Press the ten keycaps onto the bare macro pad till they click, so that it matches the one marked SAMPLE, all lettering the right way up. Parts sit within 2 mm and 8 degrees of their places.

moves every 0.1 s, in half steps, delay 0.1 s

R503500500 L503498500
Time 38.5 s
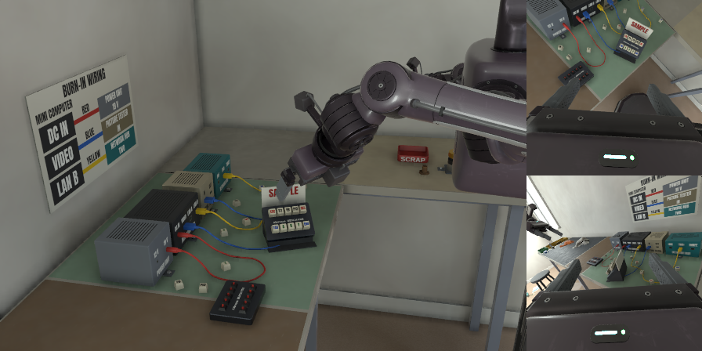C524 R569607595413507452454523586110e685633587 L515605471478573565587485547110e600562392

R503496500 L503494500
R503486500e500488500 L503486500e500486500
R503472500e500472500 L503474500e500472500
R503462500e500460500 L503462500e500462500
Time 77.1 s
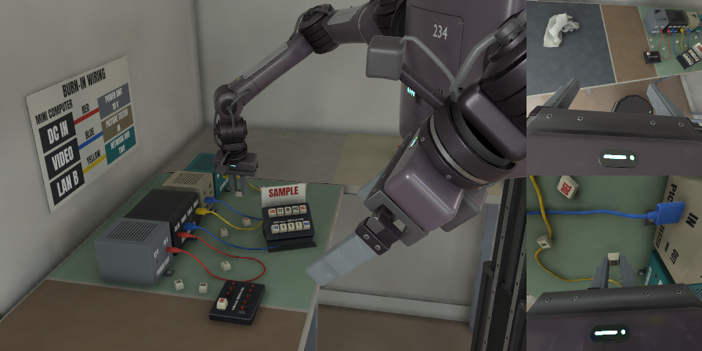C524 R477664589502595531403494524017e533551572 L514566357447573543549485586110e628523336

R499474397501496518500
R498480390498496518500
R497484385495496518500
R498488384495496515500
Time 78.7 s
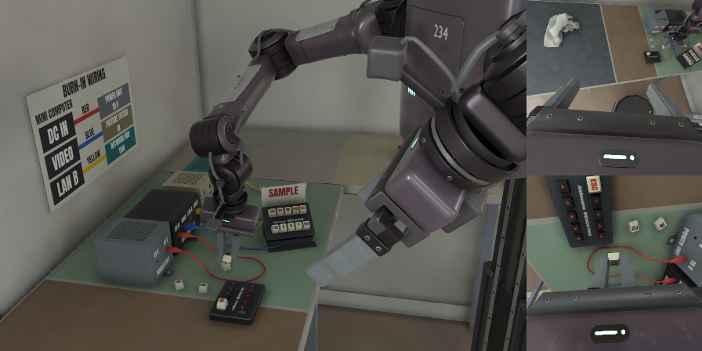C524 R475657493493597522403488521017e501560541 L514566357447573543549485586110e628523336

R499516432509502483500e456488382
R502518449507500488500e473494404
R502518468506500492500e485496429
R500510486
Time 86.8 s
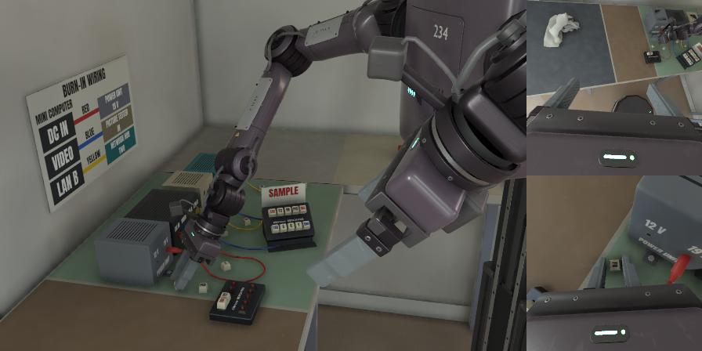C524 R445673495448582478461500592018e512561555 L514566357447573543549484586110e628523336

hold
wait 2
R501488501
R504474499501498501500
R516452493506488500500
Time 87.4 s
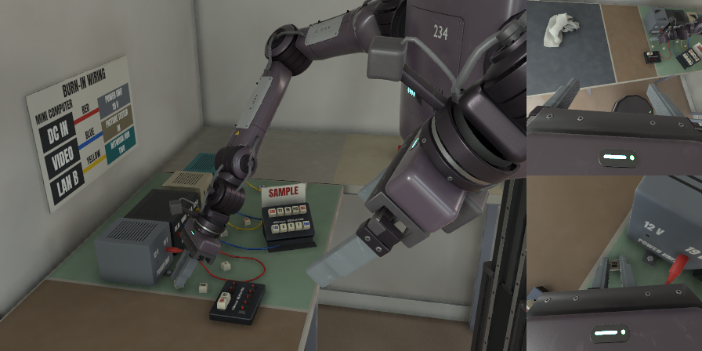C524 R445672495448582478461500592016e512561555 L514566357447573543549484586110e628523336

R533440483510474496500
R553446472516458496500
R569464463518444499500
R574480459513436499500
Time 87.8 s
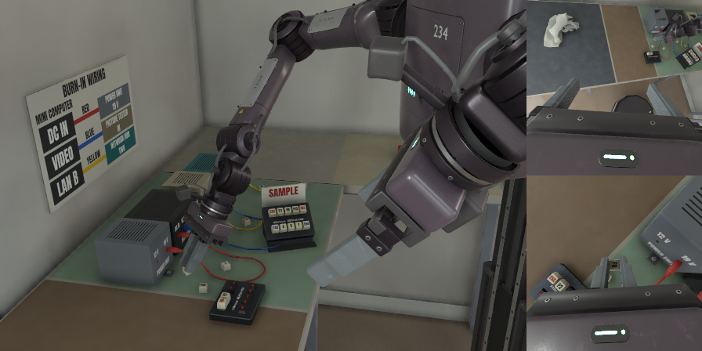C524 R454661490455585473440492579016e515554560 L514566357447573543549484586110e628523336

R574492459503434497500
R569500463493436496500
R560506468485442492500e496492498
R543510476483456491500e492498494
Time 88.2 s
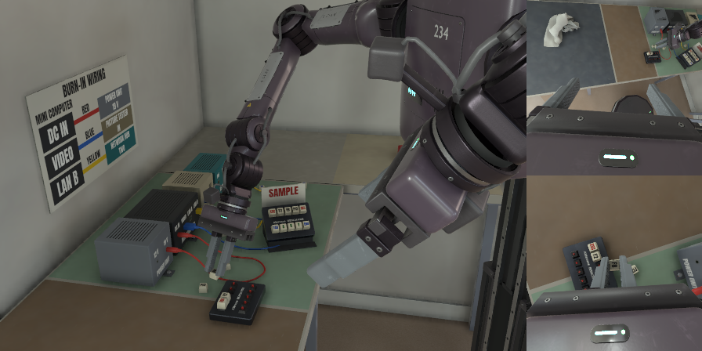C524 R469659481473586456409494542016e517551562 L514566357447573543549484586110e628523336

R527512485486472494500e495508494
R516508493492486497500e496506496
hold
hold
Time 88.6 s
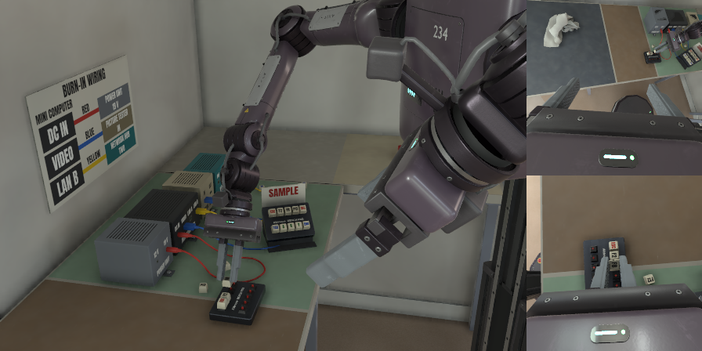C524 R474662479486582445403500525016e516551561 L514566357447573543549484586110e628523336

hold
R503512500
R503524500
R501524501
R501518501
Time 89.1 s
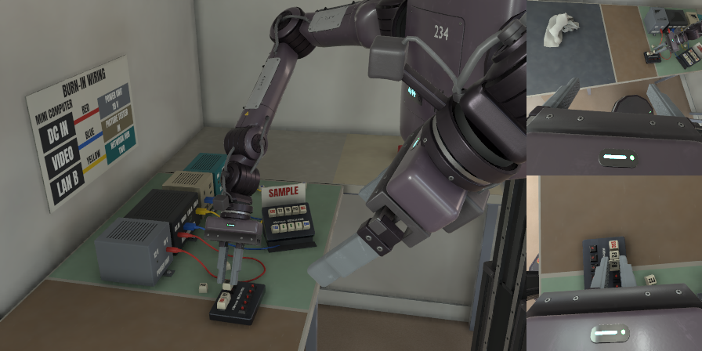C524 R475664479486582445403500525016e515552560 L514566357447573543549484586110e628523336

R501514501
R503512500
R503512500
R501514501
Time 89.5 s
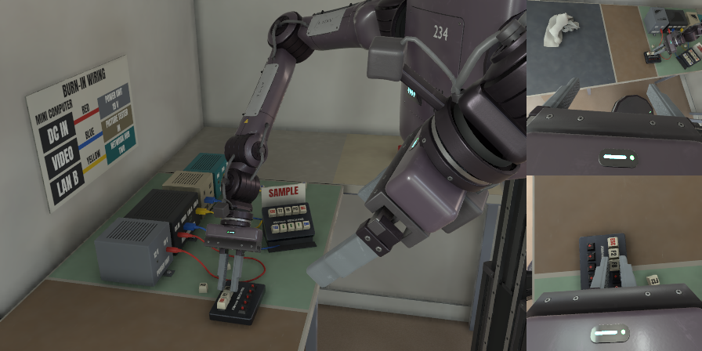C524 R474667479486582445403500525016e514554559 L514566357447573543549484586110e628523336

R501520501
R501524501
R501526501
R501526501
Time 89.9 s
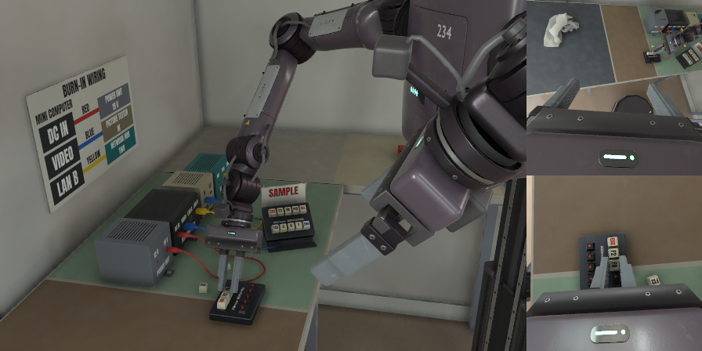C524 R474668478485581444403500525017e514555558 L515566357447573543549485586110e628523336

hold
hold
R503514503
R501502501
R501496501
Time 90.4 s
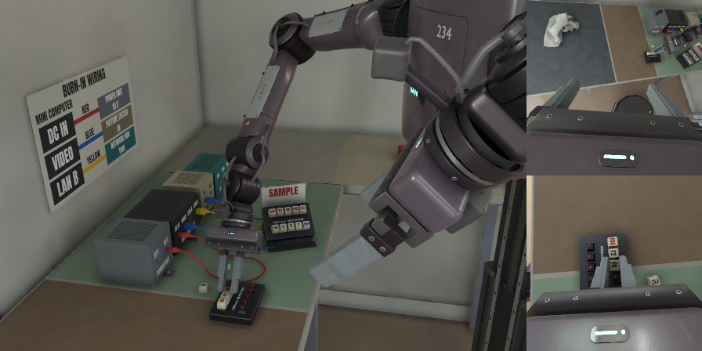C524 R474668478486582444403500525017e514555558 L514566357447573543549484586110e628523336

R503490500
hold
R503490500
hold
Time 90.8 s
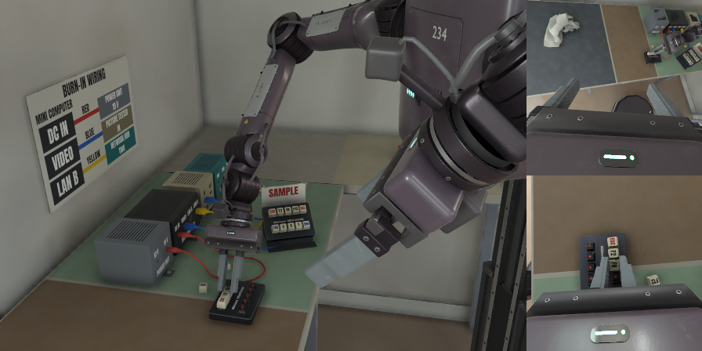C524 R474668478486582445403500525017e514555559 L514566357447573543549484586110e628523336

hold
R500496500
R500500500
R501504501499500499516
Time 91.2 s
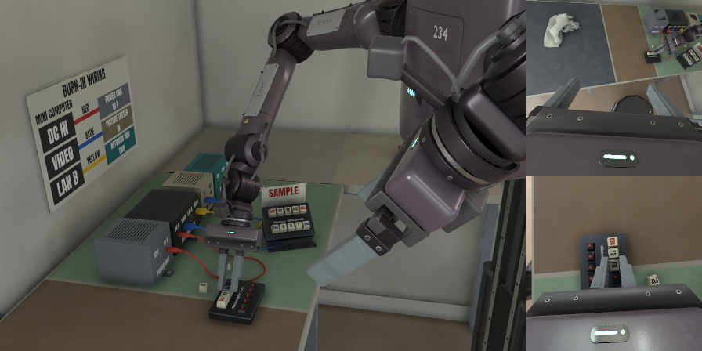C524 R474668478486582445403500525017e514554559 L514566357447573543549484586110e628523336

R503504500
hold
hold
hold
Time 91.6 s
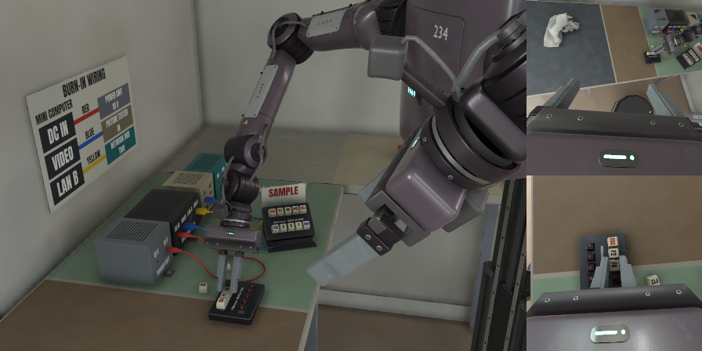C524 R474668478486582445403500525017e514555559 L514566357447573543549485586110e628523336

hold
hold
hold
hold
hold
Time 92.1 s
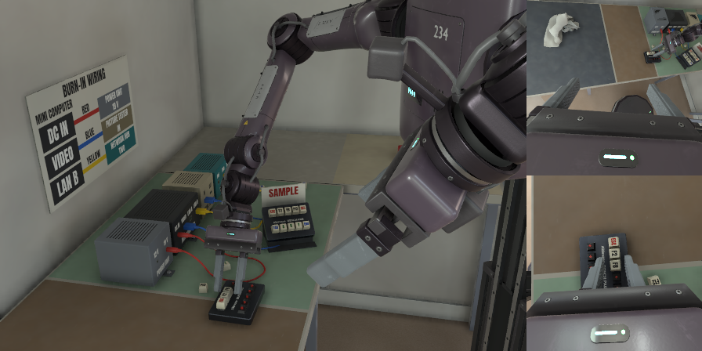C524 R474668478486582445403501525033e514555559 L514566357447573543549484586110e628523336

R503496503
R503484503
R500474503501504501500
R491474508509522497500
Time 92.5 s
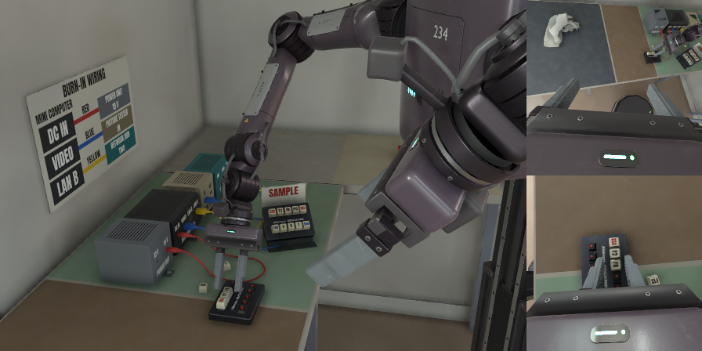C524 R474666479486582445403500525033e514554559 L514566357447573543549484586110e628523336

R484482515514544495500
R480490519514558495500e497492500
R477496525511566495500e493502493
R474498525509568497500
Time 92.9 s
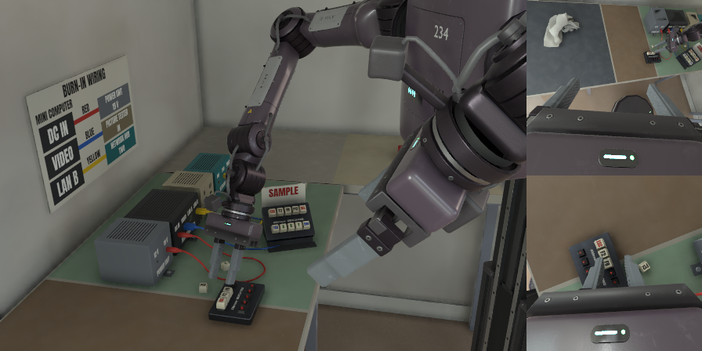C524 R471663482472587460418500557033e515552561 L514566357447573543549484586110e628523336

R475500523506570500500
R475500523501570501500
R475504526498568504500
R477508525495566510500
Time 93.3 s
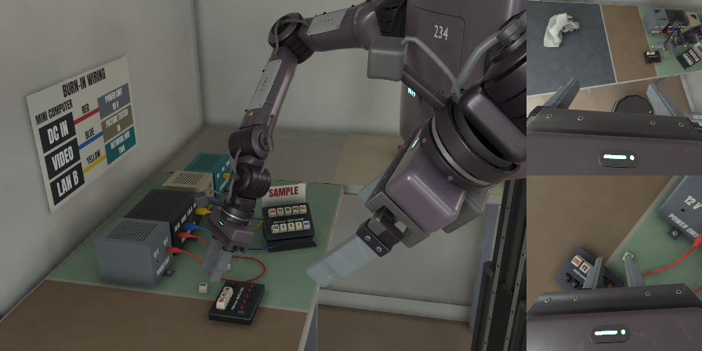C524 R464663487457588482458498591033e514555559 L514566357447573543549484586110e628523336

R479510522495562513500
R484512518495550513500e485522478
R487514512495534510500e487518480
R493510507497516506500
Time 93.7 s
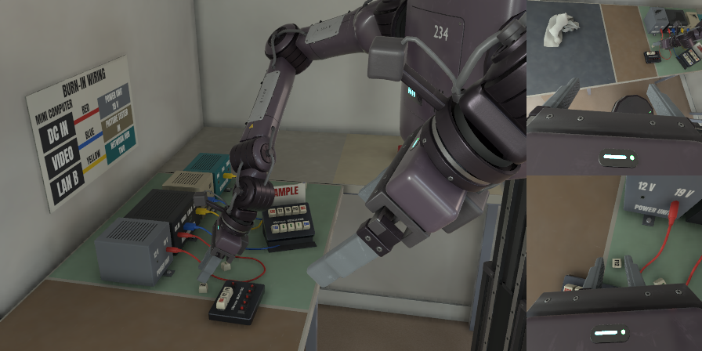C524 R460665491447585498495499600033e512560555 L514566357447573543549484586110e628523336

R500504503500506503500
hold
hold
R501510501
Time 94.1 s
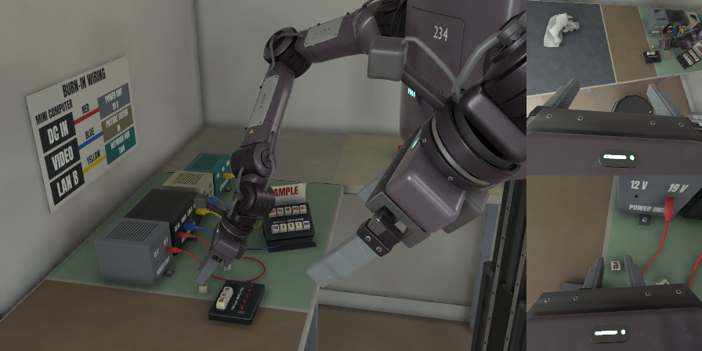C524 R459667492444583502504500600033e511562554 L514566357447573543549484586110e628523336

R500520503
R501524504
R500522503
R503516500
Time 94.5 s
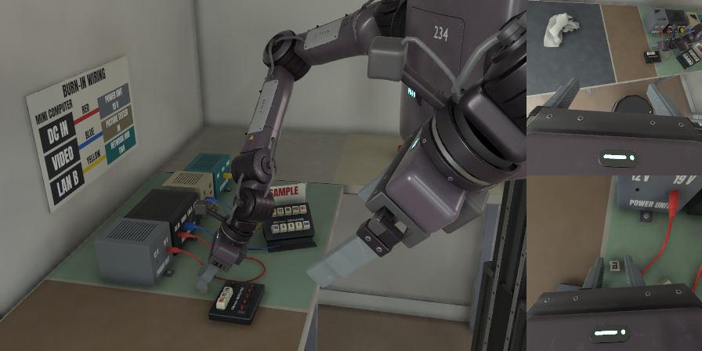C524 R459671492444583502503500600033e511563553 L514566357447573543549484586110e628523336

R503510500
hold
hold
R501498501500500500468
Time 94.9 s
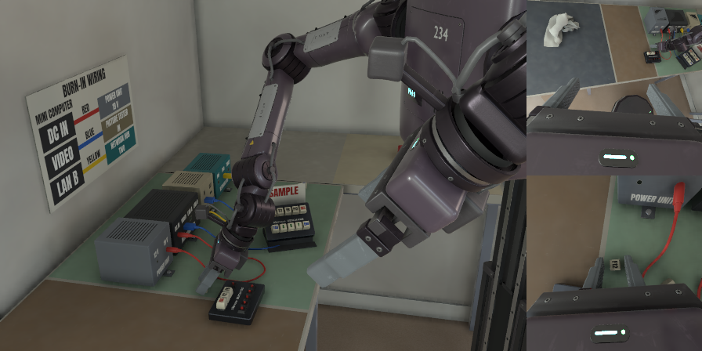C524 R459673492444583502503500600033e510565551 L514566357447573543549484586110e628523336

hold
hold
hold
hold
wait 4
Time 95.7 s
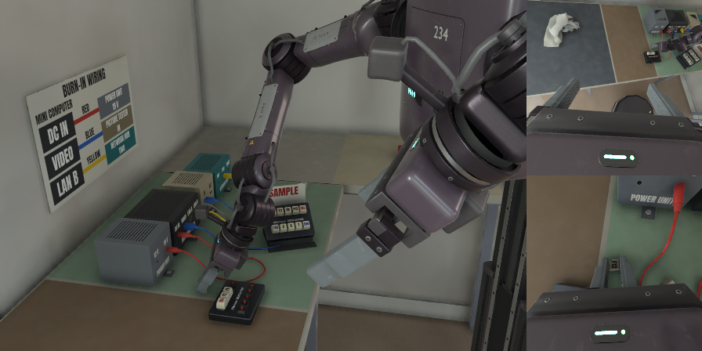C524 R459673492444583502503500600017e510565551 L514566357447573543549484586110e628523336

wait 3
R501488501
R504472502500496500500
R510454499502482493500
R517446492505464487500
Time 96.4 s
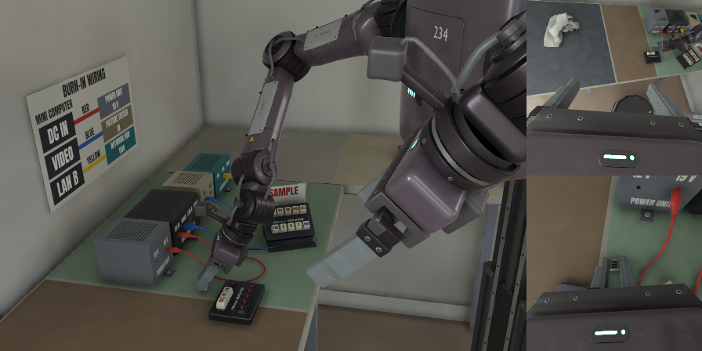C524 R459670492444583501502500600016e511563553 L514566357447573543549484586110e628523336

R524454488506444486500
R530468485506432489500
R533480486503428492500
R532488484502428493500
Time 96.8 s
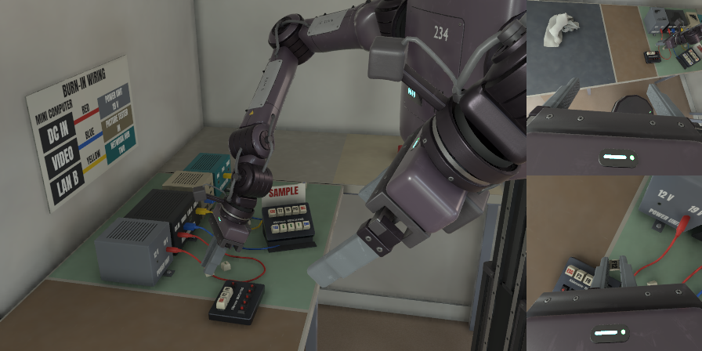C524 R464661489455588486464497593016e515555560 L514566357447573543549484586110e628523336

R532494484497428497500
R532498484494428500500e508484509
R529500487490430504500e505488506
R527504488486436505500e503494503
